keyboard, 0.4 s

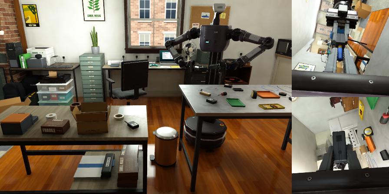R 534 404 1949, 75 4 -67, 11 98 19, 24. L 635 395 1940, -99 9 12, 11 97 20, 12. Base. Camera 710, 0 34 94, 100 -1 0

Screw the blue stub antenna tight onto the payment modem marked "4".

R> x24 L> k6 e1 j1 x12
